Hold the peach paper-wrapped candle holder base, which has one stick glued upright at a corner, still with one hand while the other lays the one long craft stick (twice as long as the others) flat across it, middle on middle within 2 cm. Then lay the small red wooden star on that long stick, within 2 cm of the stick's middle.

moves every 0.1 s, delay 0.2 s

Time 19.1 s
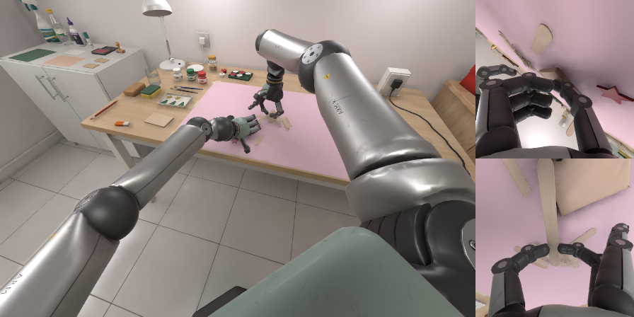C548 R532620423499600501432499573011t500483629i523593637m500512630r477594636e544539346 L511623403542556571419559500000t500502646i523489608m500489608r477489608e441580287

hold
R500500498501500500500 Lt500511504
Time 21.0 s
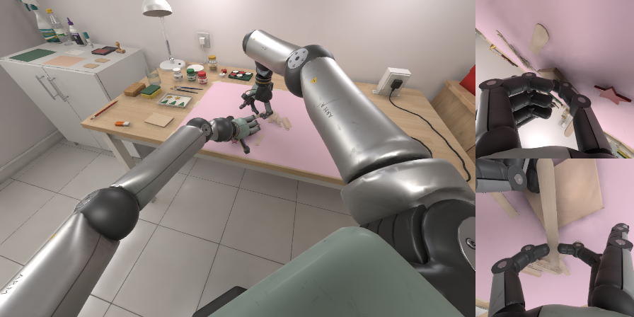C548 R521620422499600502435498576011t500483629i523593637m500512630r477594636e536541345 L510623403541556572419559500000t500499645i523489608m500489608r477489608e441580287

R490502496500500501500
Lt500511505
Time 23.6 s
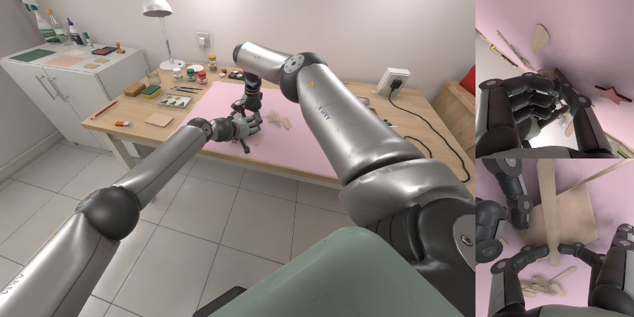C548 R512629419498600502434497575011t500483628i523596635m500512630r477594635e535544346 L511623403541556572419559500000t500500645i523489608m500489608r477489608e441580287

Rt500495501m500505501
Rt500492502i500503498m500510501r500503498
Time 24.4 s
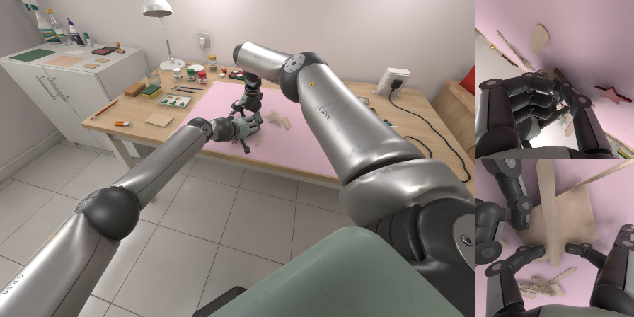C548 R512629419498600502434497575029t500476627i523600632m500523630r477601631e535544346 L511623403541556572419559500000t500500645i523489608m500489608r477489608e441580287

R501488498t500505500i500499500m500497499r500498502
R500482498i500498501m500496499r500496504
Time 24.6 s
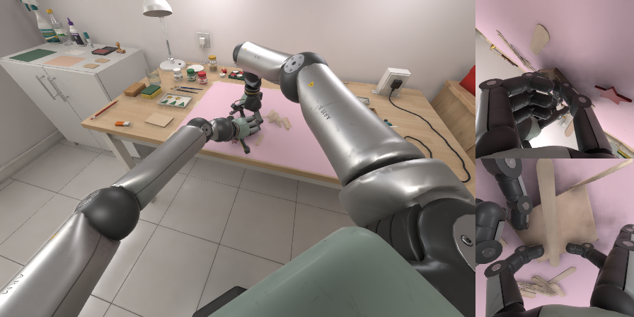C548 R512628419498600502434497575032t500475628i523601631m500525630r477603629e534544346 L511623403541556572419559500000t500500645i523489608m500489608r477489608e441580287

R500479497i500499500 L497507498
R500477496t500499500i500502498m500499500r500498502 L496499494t500514505
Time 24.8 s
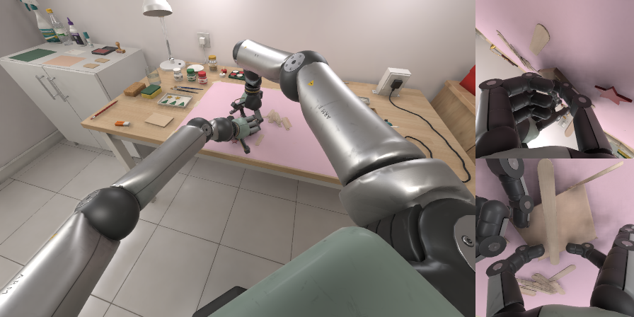C548 R512626419498600502434497575029t500477629i523599632m500524630r477602629e535543345 L511623403541556572419559500000t500500645i523489608m500489608r477489608e441580287

R501474495t500496501i500503498m500503501r500501499 L493490489499499501500
R500470492t500493501m500505501r500503497e504481497 L486483484499497501500
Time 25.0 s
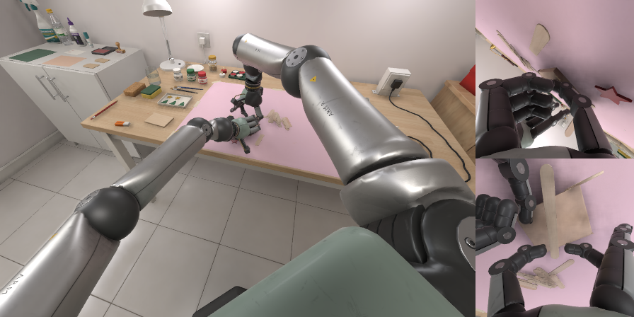C548 R512622419498600502434497575025t500479628i523595636m500521630r477600632e535541345 L511623403541556572419559500000t500500645i523489608m500489608r477489608e441580287

R499468488500499500500i500504497r500503497e508475496 L479480480499495500500t500505501
R495472482500493499500i500505496e511475495 L470482475499492500500t500492497
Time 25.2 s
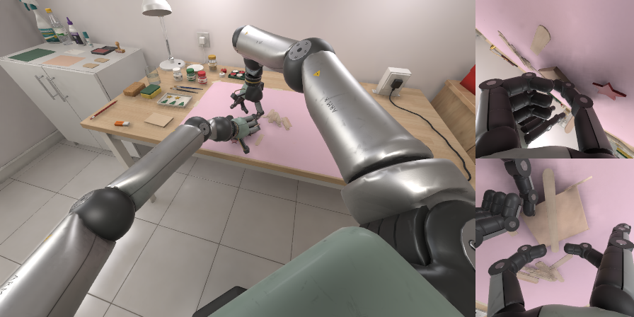C548 R512617418498600502434497575026t500478628i523595636m500522630r477600632e535537344 L509621401540557571419558499000t500507648i523489608m500489608r477489608e437581286

R490480478500485499500i500505495e511479495 L463486471498490501500t500489496
R483490473500476499500e511483496 L461489470498489501500t500489496
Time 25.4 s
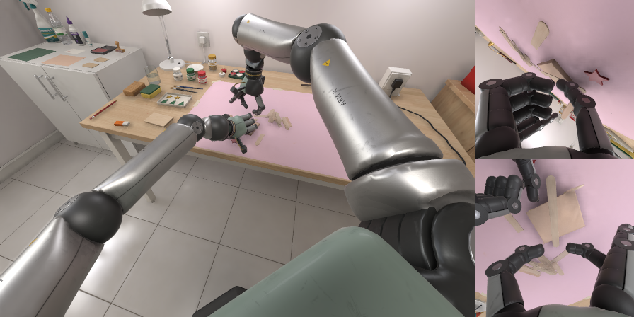C548 R512610416498600502434497575033t500474629i523597634m500525630r477599632e538531343 L505617397537558572419558495006t500512649i523489608m500489608r477489608e431582284

R478496468499470499500i500503497e509486496 L460488471499489501500
R476500465499467499500i500502498e506488496 L459489471499489501500
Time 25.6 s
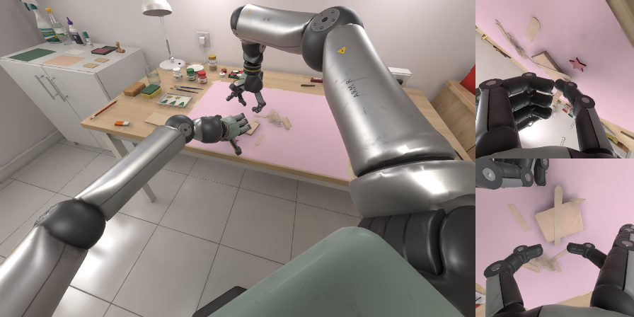C548 R510605412498600502426498567035t500473629i523600632m500526630r477599632e542525342 L497614391532559574419557489000t500507647i523489608m500489608r477489608e422584282

R477503468499468499500e502491496 L459489471499488500500
R480508473499471500500e500498499 L459488470500488500500t500499500
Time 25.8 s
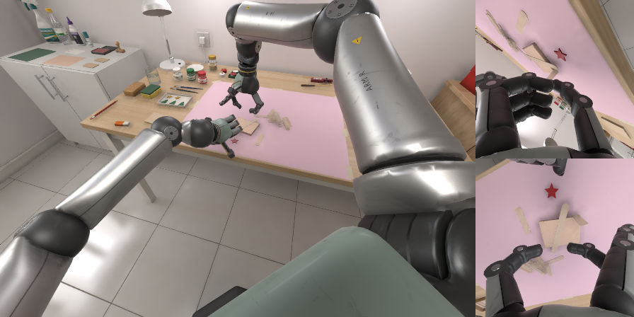C548 R505604405499600501413499549036t500472629i523599633m500526630r477599632e546521341 L488612385525560576420557481000t500502645i523489608m500489608r477489608e415587278

R485513479499477500500i500502498e499504502 L459488470500488500500e479506485
R490521485500487500500 L459489471500488500500e481505485
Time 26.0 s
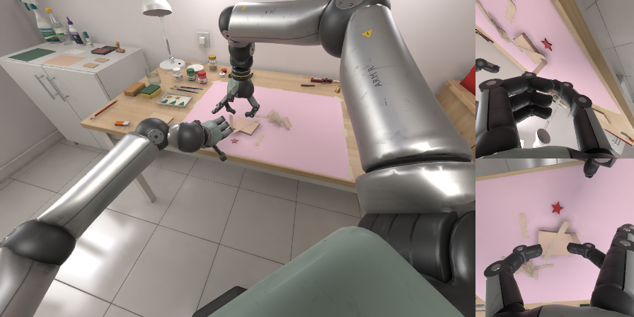C548 R501605399500600500403500526036t500472629i523598633m500526630r477599632e547519340 L479610379518560578422557474000t500500645i523489608m500489608r477489608e410589274

R493526490500496500500 L460489471501488501500
R496526494i500502498 L460489471502489501500
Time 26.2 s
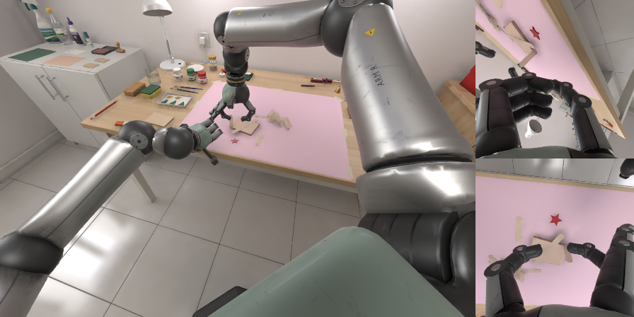C548 R497608394500600500400500508036t500472629i523598633m500526630r477599632e548519340 L470607372512560579424557468000t500500645i523489608m500489608r477489608e405591271

R499522497500500500500 L462489473502489500500e483499489
R500512499i500503497 L469490478502491500500e482487494
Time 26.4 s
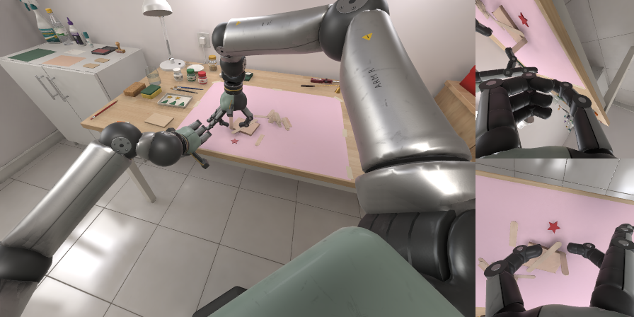C548 R496614392500600500400500504036t500472629i523597634m500526630r477599632e548522341 L461605366505559580427557462000t500500645i523489608m500489608r477489608e401592267

L478492484501493500500e484484497
Ri500505496 L488496491e491489499
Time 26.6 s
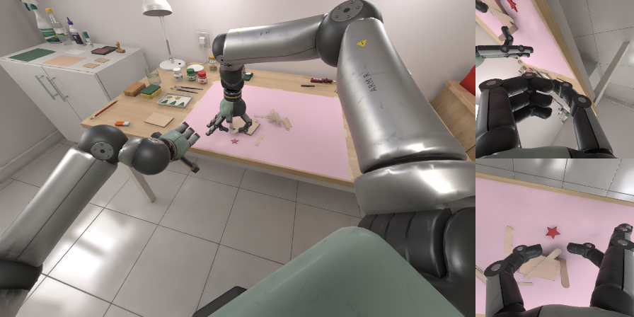C548 R495619392500600500400500504036t500472629i523595635m500526630r477599632e548524342 L453603360498558582431558457000t500500645i523489608m500489608r477489608e397593264

hold
L500500499
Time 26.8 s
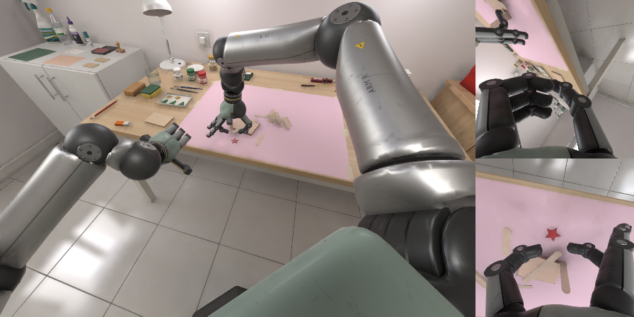C548 R495620392500600500400500504036t500472629i523595636m500526630r477599632e548525342 L448602357494557582433559455000t500500645i523489608m500489608r477489608e393589263

Ri500504496
Ri500504497
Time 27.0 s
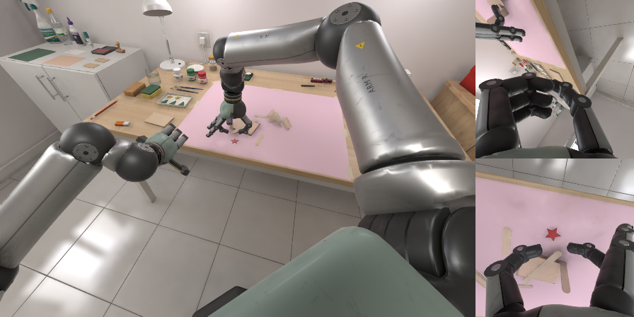C548 R495620392500600500400500504036t500472629i523598634m500526630r477599632e548525342 L447601357493557582433559454000t500500645i523489608m500489608r477489608e393588263

hold
R500498498 L500498498
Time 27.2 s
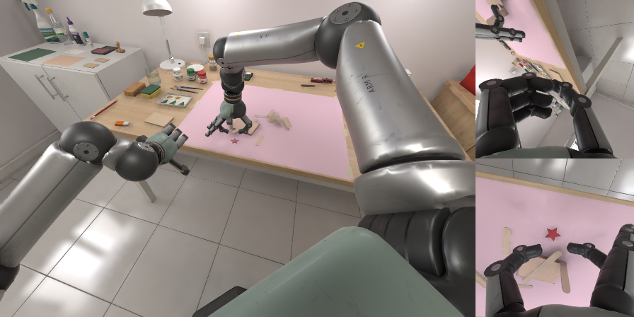C548 R495620392500600500400500504036t500472629i523600632m500526630r477599632e548525342 L447601357493557582433558454000t500500645i523489608m500489608r477489608e393588263

R500498499 L500498497
R500498499r500504496
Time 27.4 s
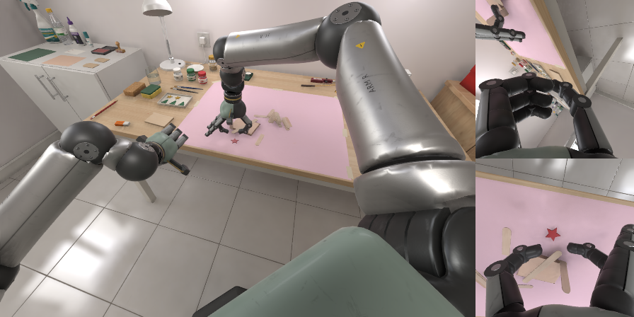C548 R495620392500600500400500504036t500472629i523601631m500526630r477599632e548525342 L447601357493557582433558454000t500500645i523489608m500489608r477489608e393588264

hold
hold
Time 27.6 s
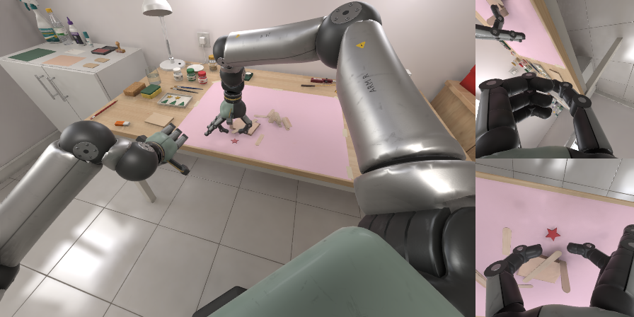C548 R495620392500600500400500504036t500472629i523602629m500526630r477599632e548525342 L447601356493557582433558454000t500500645i523489608m500489608r477489608e393588264

R501510498
R502520497500499500500
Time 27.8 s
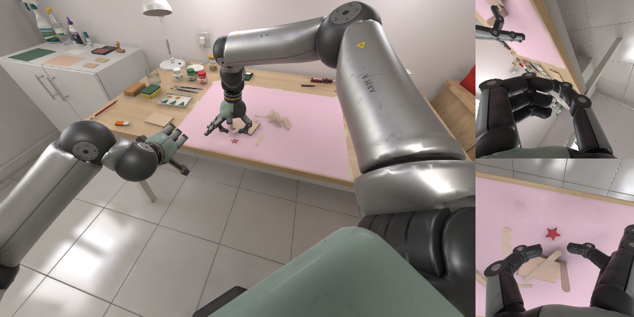C548 R495620392500600500400500504036t500472629i523603629m500526630r477599632e548525342 L447601356493557582433558454000t500500645i523489608m500489608r477489608e393588264

R503523497
R502518497500499500500e501518505
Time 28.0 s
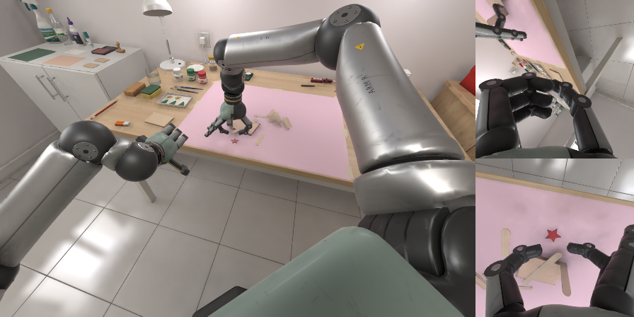C548 R496623392500600500400500504036t500472629i523603629m500526630r477599632e548526343 L447601356493557582433558454000t500500645i523489608m500489608r477489608e393588264

R501514497
R500510498
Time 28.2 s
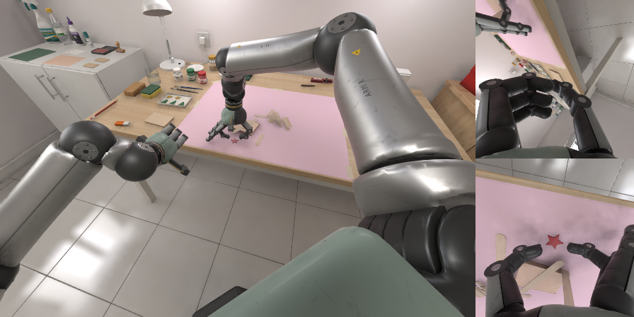C548 R496628391500600499400500503036t500472629i523603629m500526630r477599632e549528343 L447601356493557582433558454000t500500645i523489608m500489608r477489608e393588264

R499504499
Rr500506495
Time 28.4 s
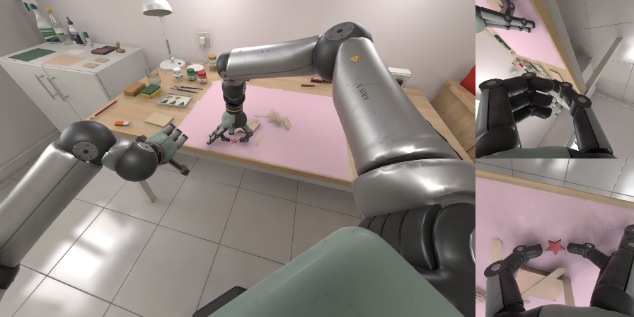C548 R496631391500600499400500503036t500472629i523603629m500526630r477599632e549532344 L447601356493557582433558454000t500500645i523489608m500489608r477489608e393588264

hold
Rr500506495 L500499499
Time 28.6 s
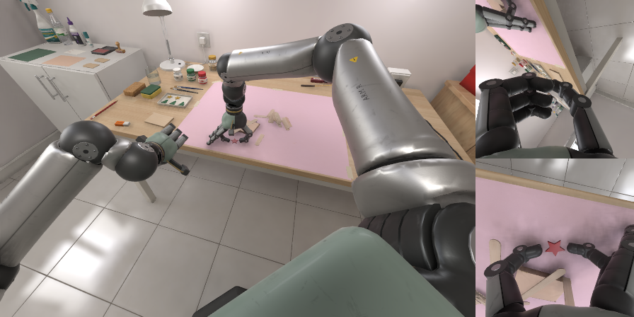C548 R496631391500600500400500503036t500472629i523603629m500526630r477600632e549532345 L447601356493557582433558454000t500500645i523489608m500489608r477489608e393588264

Rt500502500m500499500r500501499
Rt500505500m500496500
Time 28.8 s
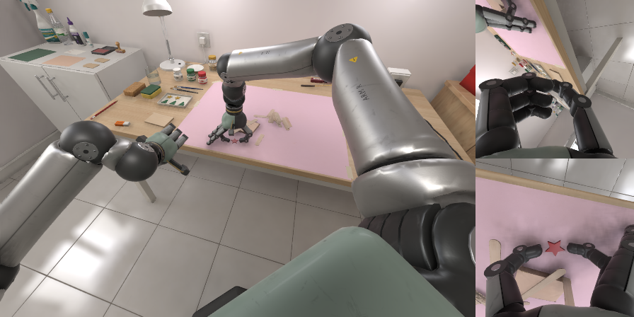C548 R496631391500600500400500503036t500472629i523603629m500526630r477602629e549533345 L447601356493557582433558454000t500500645i523489608m500489608r477489608e393588264

hold
Rm500496500
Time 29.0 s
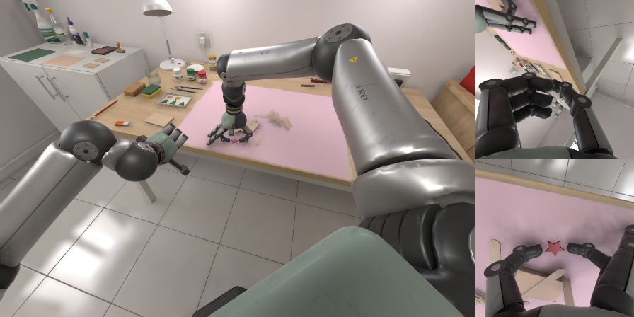C548 R496631391500600500400500503035t500472629i523603629m500525630r477604628e549533345 L447601356493557582433558454000t500500645i523489608m500489608r477489608e393588264

Rm500496501
Rt500502501m500496501
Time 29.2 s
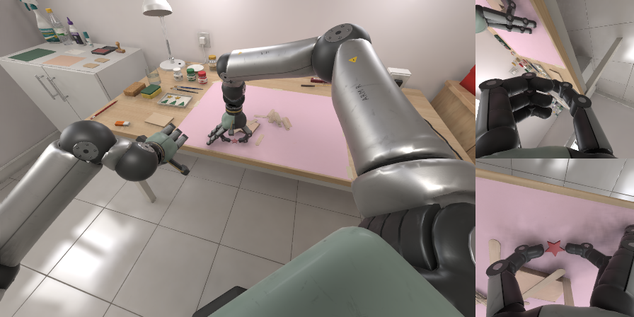C548 R496631391500600500400500503030t500475628i523603629m500523630r477603629e549533345 L447601356493557582433558454000t500500645i523489608m500489608r477489608e393588264

Rt500503501m500496501
Rt500503500m500495500
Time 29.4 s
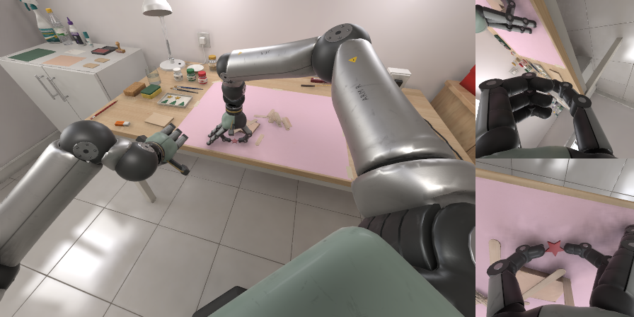C548 R496631391500600500400500503027t500476629i523603629m500521630r477603629e549533345 L447601356493557582433558454000t500500645i523489608m500489608r477489608e393588264

Rt500504500m500495500
Rt500504500m500495500
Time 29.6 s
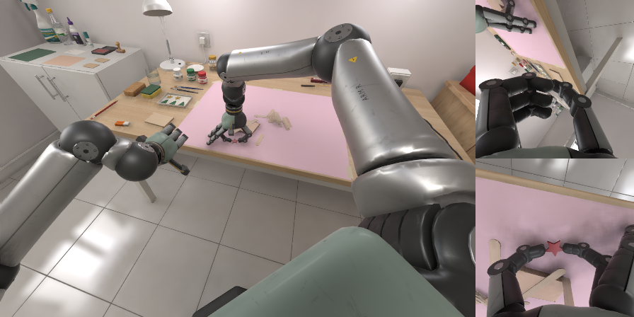C548 R496631391500600500400500503023t500477629i523603629m500518630r477603629e549533345 L447601356493557582433558454000t500500645i523489608m500489608r477489608e393588264

Rm500495500
Rt500504500m500496500
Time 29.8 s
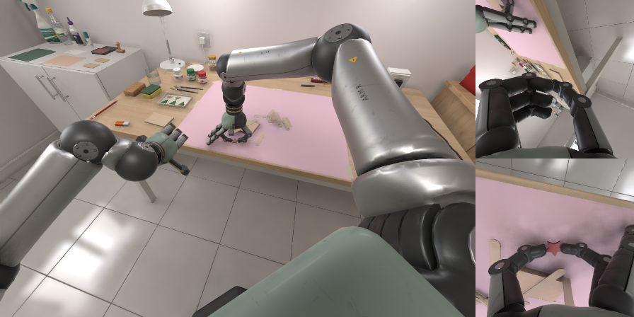C548 R496631391500600500400500503019t500479629i523603629m500515630r477603629e549533345 L447601356493557582433558454000t500500645i523489608m500489608r477489608e393588264

Rt500504500m500496500
Rt500504500m500496500
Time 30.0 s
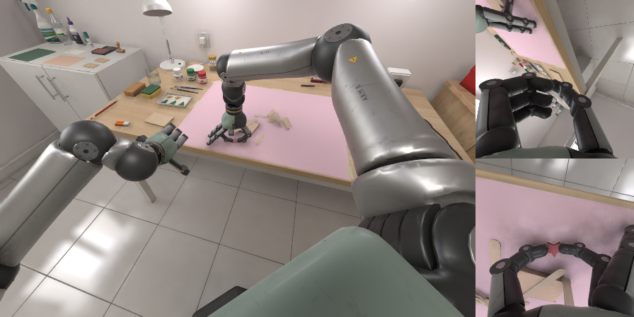C548 R496631391500600500400500503014t500481629i523603629m500513630r477603629e549533345 L447601356493557582433558454000t500500645i523489608m500489608r477489608e393588264

Rt500500499i500499501m500498499r500498501
Rt500502498i500494505m500495497r500495505
Rr500494505
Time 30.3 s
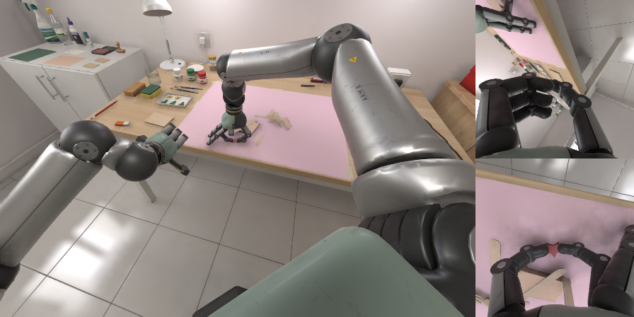C548 R496631391500600500400500503012t500482629i523603629m500512631r477603629e549532345 L447601356493557582433558454000t500500645i523489608m500489608r477489608e393588264

Rt500504499i500494505m500494498r500494505
Ri500494505r500494505
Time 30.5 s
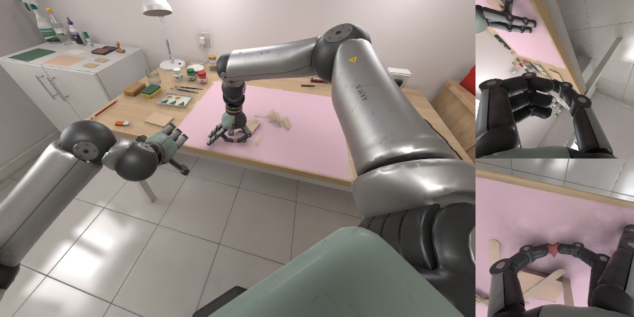C548 R496631391500600500400500503012t500481628i523600631m500511630r477601631e549533345 L447601356493557582433558454000t500500645i523489608m500489608r477489608e393588264

hold
Ri500494505r500494505
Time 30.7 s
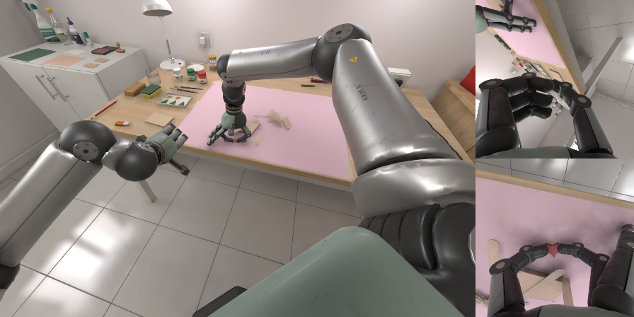C548 R496631391499600500400499502012t500481629i523599632m500511630r477599632e549533345 L447601356493557582433558454000t500500645i523489608m500489608r477489608e393588264

hold
R502498498m500495497r500494505
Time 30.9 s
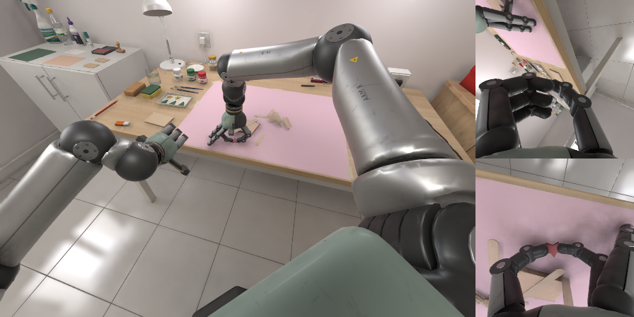C548 R496631391499600500400499502012t500481629i523598633m500511631r477598633e550533345 L447601356493557582433558454000t500500645i523489608m500489608r477489608e393588264

R502495498t500503499r500495504
R501493498i500498502m500496498r500497502
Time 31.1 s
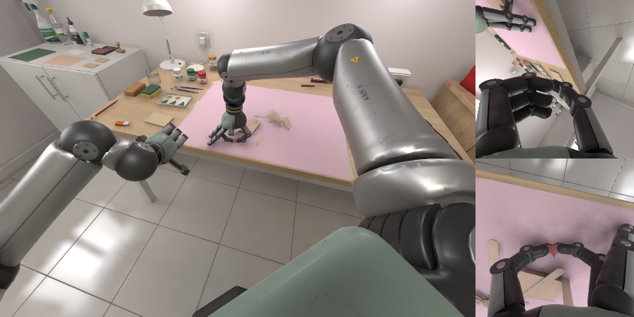C548 R496631391499600500400499502012t500481629i523597634m500511631r477597634e550533345 L447601356493557582433558454000t500500645i523489608m500489608r477489608e393588264

R500490499r500500499
R500483500t500502499i500502499
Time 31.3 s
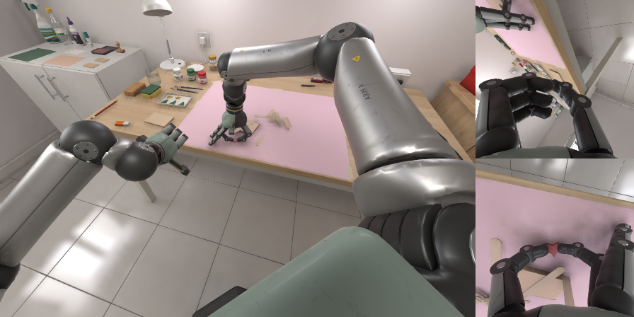C548 R496630391499600500400499503012t500481629i523594637m500511631r477594637e550532344 L447601356493557582433558454000t500500645i523489608m500489608r477489608e393588264

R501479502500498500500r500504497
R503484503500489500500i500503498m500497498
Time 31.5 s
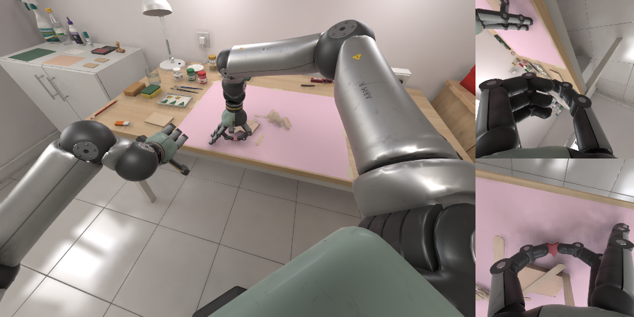C548 R496627391500600500400500503012t500481629i523593637m500511631r477591639e550531344 L447601356493557582433558454000t500500645i523489608m500489608r477489608e393588264

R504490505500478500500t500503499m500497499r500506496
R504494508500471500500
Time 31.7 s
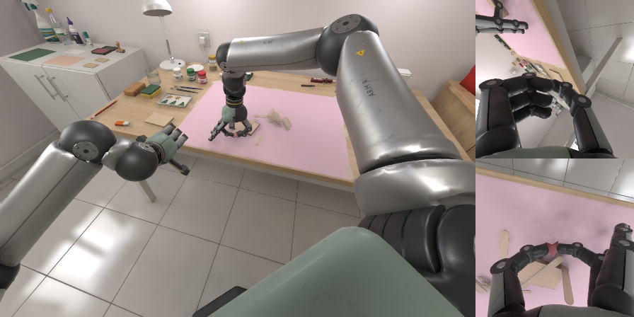C548 R497623392500600500400500499011t500482629i523594636m500510631r477591639e550529344 L447601356493557582433558454000t500500645i523489608m500489608r477489608e393588264

R505495510500467500500i500501499
R506495511500465500500
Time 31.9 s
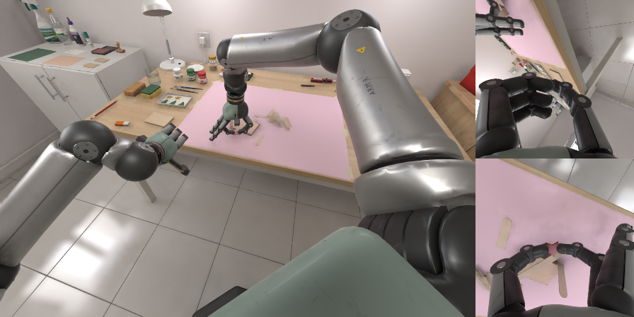C548 R498622393500600499402500479011t500482629i523596635m500511631r477594636e550527343 L447601356493557582433558454000t500500645i523489608m500489608r477489608e393588264

R506496511500464500500e490504501
R506497511500464500500e491508502
